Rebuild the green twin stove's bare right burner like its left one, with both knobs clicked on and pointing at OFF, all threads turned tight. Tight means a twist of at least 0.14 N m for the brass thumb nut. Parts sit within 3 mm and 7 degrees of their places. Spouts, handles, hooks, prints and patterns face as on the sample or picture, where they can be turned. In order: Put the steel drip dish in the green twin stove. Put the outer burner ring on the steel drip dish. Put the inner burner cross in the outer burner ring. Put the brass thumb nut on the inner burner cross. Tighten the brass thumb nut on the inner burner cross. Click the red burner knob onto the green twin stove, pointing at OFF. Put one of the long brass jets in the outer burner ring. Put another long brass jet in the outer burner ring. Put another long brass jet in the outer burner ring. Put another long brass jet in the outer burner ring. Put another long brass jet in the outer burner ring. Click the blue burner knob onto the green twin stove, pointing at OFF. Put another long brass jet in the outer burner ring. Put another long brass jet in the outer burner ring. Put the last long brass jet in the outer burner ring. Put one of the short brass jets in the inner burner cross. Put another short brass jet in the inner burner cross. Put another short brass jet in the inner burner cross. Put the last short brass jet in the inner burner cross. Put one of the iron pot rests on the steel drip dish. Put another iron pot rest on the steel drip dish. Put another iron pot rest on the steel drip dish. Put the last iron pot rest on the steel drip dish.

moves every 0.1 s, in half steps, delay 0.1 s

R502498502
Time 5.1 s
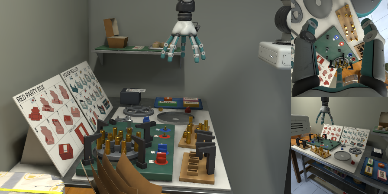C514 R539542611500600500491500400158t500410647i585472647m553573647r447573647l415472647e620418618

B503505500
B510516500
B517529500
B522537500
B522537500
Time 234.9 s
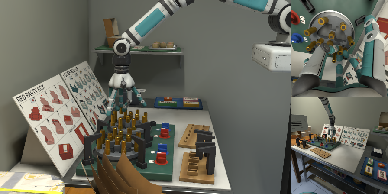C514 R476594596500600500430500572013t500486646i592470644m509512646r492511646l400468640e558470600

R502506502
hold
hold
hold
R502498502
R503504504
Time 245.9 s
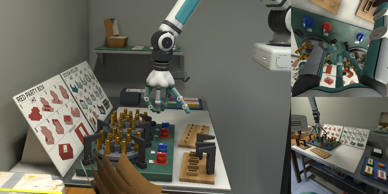C514 R515585562498600503431501428019t500482647i610464632m510514646r490514646l389464630e577443582

R585504436495484495500
R585502436495484495500
R585502436495482495500
R585504438495482495500
R573512448495486497500
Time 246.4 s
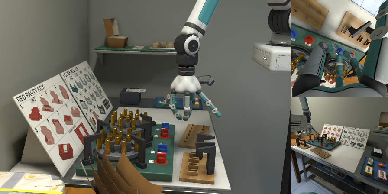C514 R538586544502600499443501418019t500482647i612464630m510514646r490514646l387463629e586439573

R553522463497490496500
R531528479498494498500
R513524492
R504518501
R500512502
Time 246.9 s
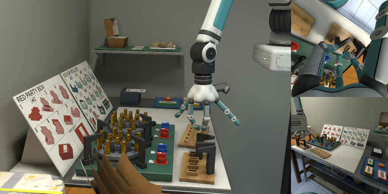C514 R550592535504600498450500413019t500482647i612464629m510514646r490514646l387463629e588441566

R500506502
hold
hold
R502500502
R502508502
R500518502
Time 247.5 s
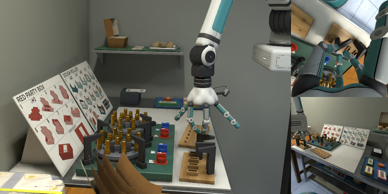C514 R550594535504600497450500413019t500482647i612464629m510514646r490514646l387463629e587442566

R500520502
R502518502t500502500m499499500r501499500
R502514502t500505500m497496500r503496500
R502508502
R502502502500502500500t500505500m497496500r503496500
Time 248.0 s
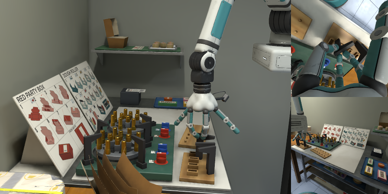C514 R549599535504600498450500413017t500484647i612464629m510513647r490513647l387463629e584446564

Rt500505500m497496500r503496500
Rt500500499m498497500r503496500
Rt500507495i498500501m496494496r504494496l502501502
Rt500515490i495501504m492489491r508489491l506502505
Rt500522485i494502505m489485487r511485487
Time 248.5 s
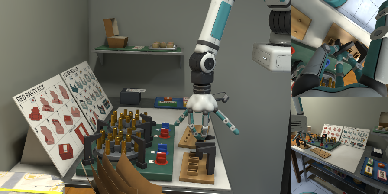C514 R549600535505600498449500414009t500486647i612464630m507509647r493509647l387463629e584446564

Rt500521486i494502505r510486488l506502505
R502492502t500520487i494502505l506502505
R502474502i494502505m490486489l506502505
R499452506500502500500i494502504l506502504
R490432524500514500500i494502504l506502504
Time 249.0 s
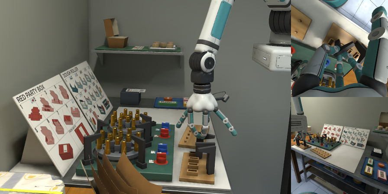C514 R549598535505600498449500414006t500489646i604466637m506509646r494509646l396466637e585445564

R479426546500530500500i494502504l506502504
R466446568502546500500i493502504l507502504
R457472586502558500500i493502504l507502504
R452488593502564502500
R452490593502564502500i496502502m491485489l504502502
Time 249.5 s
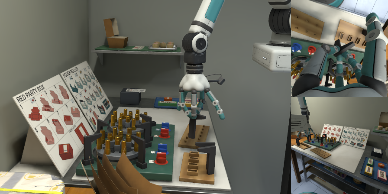C514 R542584548504600497425501434006t500489646i594469643m506509646r494509646l406469643e588435576

R452488593502564502500
R452488593502564502500
R452488595502564502500
R452490593500564502500
R452490593500564502500
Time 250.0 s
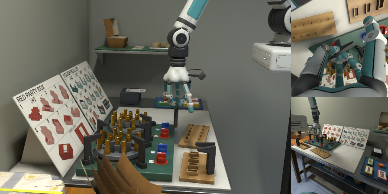C514 R529582573501600497401501488006t500489646i590471645m506509646r494509646l410471645e583435590

R454490592500564502500
R454488594500564502500
R454488592500564500500
R452488593500564500500
R453492588498562502500
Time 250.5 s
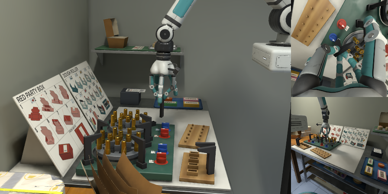C514 R515580598498600496412500547006t500489646i590471645m506509646r494509646l410471645e579437602

R465510572498550502500
R476528552500534502500
R488536526500518500500
R497534509i499500500r509485489l501500500
R502524500
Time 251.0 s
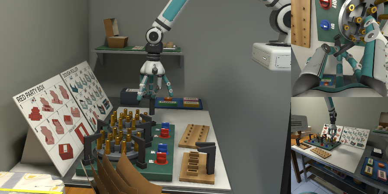C514 R506585615497600496437501578006t500489646i590471645m506509646r494509646l410471645e573443611

R502514500
R502508502
R504506501
R502502502
hold
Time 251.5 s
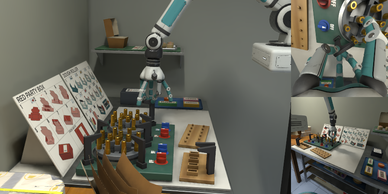C514 R506590614496600496437501578006t500489646i589471645m506509646r494509646l411471645e571446611

hold
hold
R504500501
R504504501498498500500
R502508502496498501500
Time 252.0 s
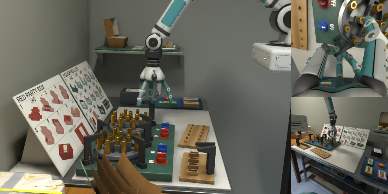C514 R506590614496600496437500578006t500489646i589471645m506509646r494509646l411471645e571447611

R503508504494498501500m492484488r508485489
R503508504
R502508502
R502510502
R502510502
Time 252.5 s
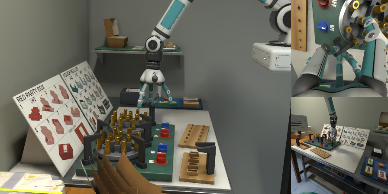C514 R506593615496600493436503577006t500488646i589471645m506509646r494509646l411471645e570449612

R502508502
R502508502t500515491m494488492r506488492
R502506502t500505498m498496498r502496498
Rt500499500m500501500r500501500
hold
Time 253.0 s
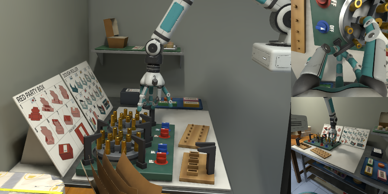C514 R506596615496600493436503577007t500488646i589471645m506509646r493509646l411471645e568451612

R502498502m500500499r500501499
Rt500500499m501500499r499500499
Rt500498500i502499499m502502500r498502500l498499499
Rt500497499m502502500
hold
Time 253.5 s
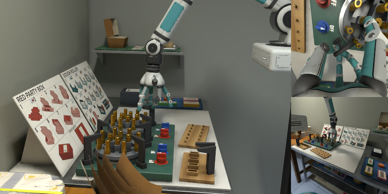C514 R506596615496600493436503577012t500485646i590471644m508511646r492511646l410471644e568451613

Rt500499500i507498497l493498497
R502490500i514496492m501501500r499501500l486496492
R504470499500498500500t500500501i515495490l485495490
R507450491500492500500i512496491m501501501l488496491
R517444465500474502500i510497492l490497492
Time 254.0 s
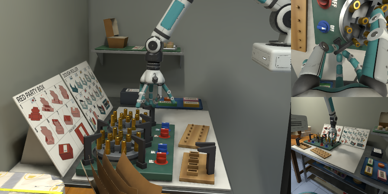C514 R507592614496600493435503576016t500483646i604466637m509513646r490513646l396466637e569449612

R529454439503454504500
R536476419503440504500i505498496r500501501l495498496
R537492413503434504500
R536500411503434504500
R538500411503434504500
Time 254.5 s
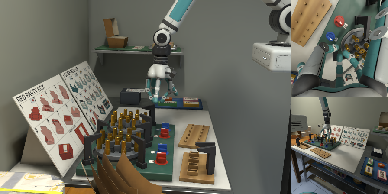C514 R514585596496600494407498537018t500483647i613463629m510514647r490514647l387463629e576440603

R539500413503434504500
R539500413503434504500
R539502413503434504500
R539500413503432504500
R541500412503432504500
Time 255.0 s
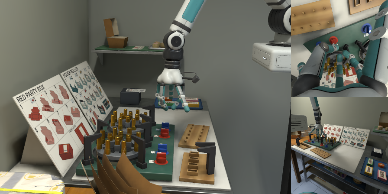C514 R524585571496600495403495476018t500483647i613463629m510514647r490514647l387463629e580437590

R538500411503434504500
R536500411503434504500
R537500413503434504500
R539500413502434502500
R539500413502434502500
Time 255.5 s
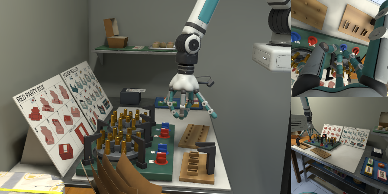C514 R534586547495600496436494423018t500483647i613463629m510514647r490514647l387463629e585437577

R539500413503434504500
R539500413505434503500
R538500411504434501500
R538500411502434502500
R539500413502434502500
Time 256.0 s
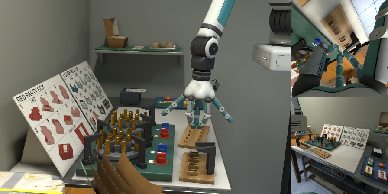C514 R544587523495600498493497400018t500483647i613463629m510514647r490514647l387463629e591440564

R536502419502438502500
R530514434502450502500
R521526456502466500500
R511526480500482500500
R504522497
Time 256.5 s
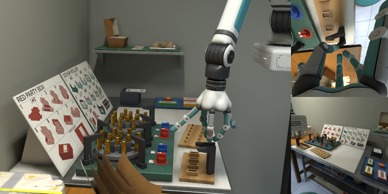C514 R551591505496600499538500408018t500483647i613463629m510514647r490514647l387463629e595445553

R503516504
R500510502
hold
hold
hold
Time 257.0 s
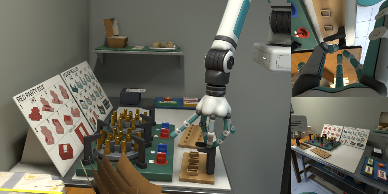C514 R551594505495600498539500408018t500483647i613463629m510514647r490514647l387463629e593448551

R504506501500502500500
R504516501500504500500
R504518501
R502514500t500502500m498498500r501498500
R500510502t500505500m496495500r503495500
R500506502
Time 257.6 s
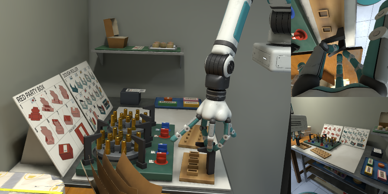C514 R551598505495600498537500407017t500484647i613463629m510513647r490514647l387463629e592451549

Rt500505500m496495499r504495499
Rt500501500m499498499r502498499
Rt500508495i499501501m495493495r505493495l501501501
Rt500516489i496502504m491487490r509487490l504502504
Rt500522485i493502506m488484487r511484487l507502506
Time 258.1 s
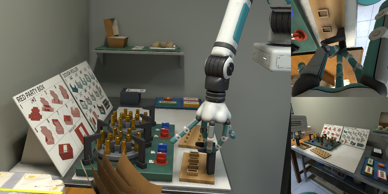C514 R551599505495600498537500407009t500487647i613463629m507510647r493510647l387463629e592451549

Rt500520486
Ri494502505l506502505
Ri494502505r510485489l506502505
Ri494502505l506502505
R502494502i494502504l506502504
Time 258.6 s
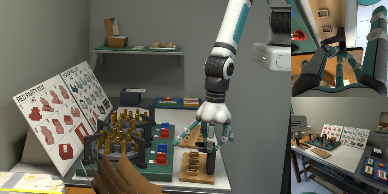C514 R551599505495600498537500407006t500489646i605466636m506509646r494509646l395466636e592452549

Ri497501502l503501502
hold
Ri497501502m490484488l503501502
hold
hold
R502472502
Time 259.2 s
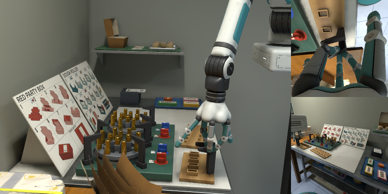C514 R551599505495600498537500407006t500489646i598468641m506509646r494509646l402468641e592451549

R502444502
R502416502
R501398504500502500500
R491390509500510500500
R479398522500522498500
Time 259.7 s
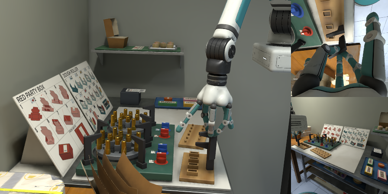C514 R551583505495600498537500407006t500489646i596469642m506509646r494509646l404469642e597441555

R456430539500540498500
R436464553500558498500
R427486560499566496500
R427492562499568496500
R427490562500568498500
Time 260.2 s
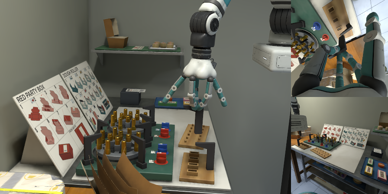C514 R538568515497600499497499400006t500489646i596469642m506509646r494509646l404469642e596435565

R427490562500568498500
R429490562500568498500
R429492562500568500500
R427490562500568500500
R427490562502566500500
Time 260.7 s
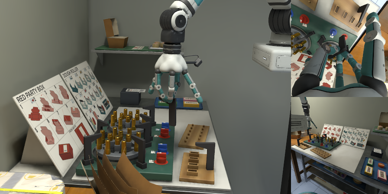C514 R518566532499600500438499422006t500489646i596469642m506509646r494509646l404469642e587438572

R427490562502566498500
R429492560502568498500
R429490560502568500500r509484489
R429490562502568502500
R429490562502568502500
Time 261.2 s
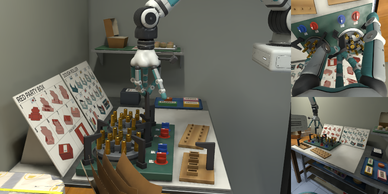C514 R498564548501600501404501474006t500489646i596469642m506509646r494509646l404469642e577445579

R427492562502566500500
R427492562502566500500
R429490562502568502500
R429490560502568502500
R431492560502566502500
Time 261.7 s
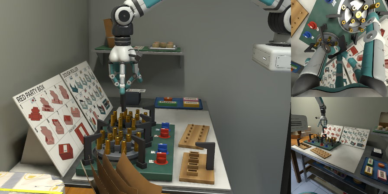C514 R478563564503600502407502536006t500489646i596469642m506509646r494509646l404469642e566457586

R436508557504560501500
R445524547504552501500
R466546530502534500500m491483488
R486558514500516502500
R499566504
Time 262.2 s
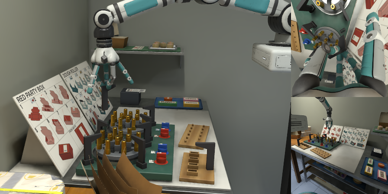C514 R462568577505600504435500576006t500489646i596469642m506509646r494509646l404469642e557477591

R502566502
R502560502
R502546502
R504528501
R502514502
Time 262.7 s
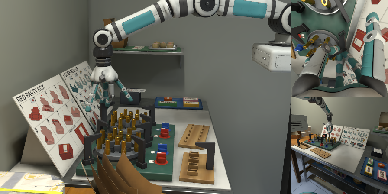C514 R461585577504600504437500578006t500489646i596469642m506509646r494509646l404469642e554488591

R502508502
R504508501
hold
R502498502
hold
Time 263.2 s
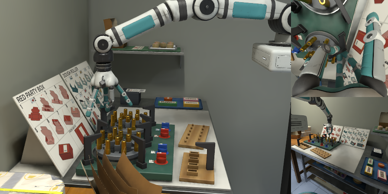C514 R461589577504600504437499578006t500489646i596469642m506509646r494509646l404469642e554491591

hold
hold
hold
R504498501
R506502501
R506506501500498502500
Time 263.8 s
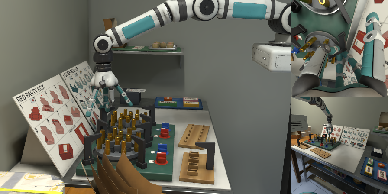C514 R461589577504600504437499578006t500489646i596469642m506509646r494509646l404469642e554491591

R506508501
R506508501
R505508503
R503508504t501520486m491483488r508484489
R502508502
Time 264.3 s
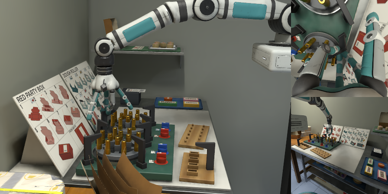C514 R462592577503600504436499577006t500489646i596469642m506509646r494509646l404469642e554491590

R504508501
R504508501t500517488m493485490r507486491
R502506502t500508496m497494497r503494497
Rt500499500m500501500r500501500
hold
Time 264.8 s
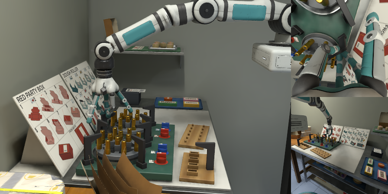C514 R462595577503600504436499577007t500488646i596469642m507509647r493509647l404469642e554494590

R504496501m501501499r500501499
Rt500500499m501500499r499500499
Rt500499499m501501499r499501499
Rt500497499m502502500r498502500
hold
Rt500499500i502499499l498499499
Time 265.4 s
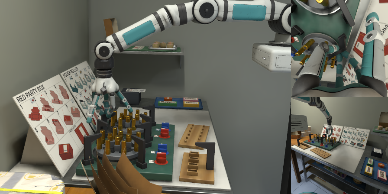C514 R462595577503600504436499577014t500484646i596469642m509512646r492512646l404469642e554494590

Rt500500501i509497494m501502500r499501500l491497494
Rt500500501i512496491r499501500l488496491
R505498503
Ri505499496l495499496
Ri504499496l496499496
Ri504499496l496499496
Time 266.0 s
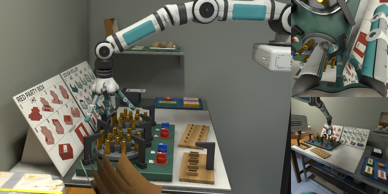C514 R462595577503600504436499577017t500484646i608465634m510514646r490513646l392465634e554493590

Rt500499500i505498495l495498495
R504488501m501501500r499501500
R504468501
R515450494500502502500t500499500
R541446475498508502500
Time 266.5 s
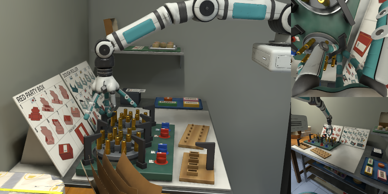C514 R462592577503600504436499577019t500483646i612463629m510514646r490514646l388463629e554491590

R564454459498512502500
R583476448500516502500
R592496441500518502500
R593502438498518502500
R594502440498518502500
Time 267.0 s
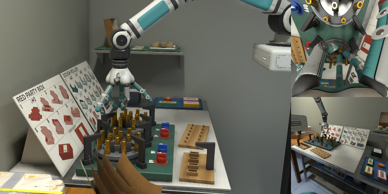C514 R479584566500600504446497584020t500482646i613463629m511515646r489515646l387463629e562466585

R594500440498520500500
R594500440498520500500
R593500438498518502500
R593502438498518502500
R594502440498518502500
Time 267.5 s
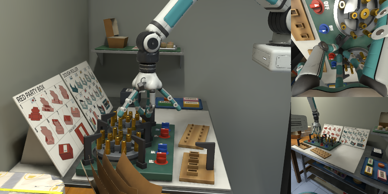C514 R503585549498600502461497592020t500482646i613463629m511515646r489515646l387463629e573452576

R594502440498518500500
R591500439496518501500
R591500439496520503500
R594502440498520502500
R594502440498518500500
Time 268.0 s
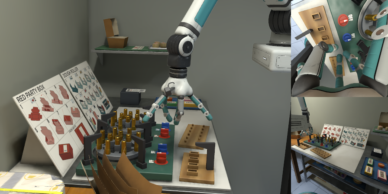C514 R528586532496600501478498598020t500482646i613463629m511515646r489515646l387463629e584444567

R593500438496518501500
R586504444496518503500
R568516457498514500500
R546526472498508500500
R522528486
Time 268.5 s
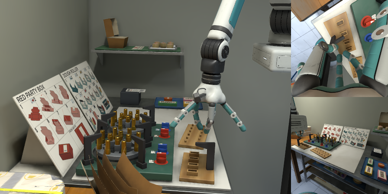C514 R550588517495600500494500600020t500482646i613463629m511515646r489515646l387463629e594441558

R508522499
R502514502
R500510502
hold
hold
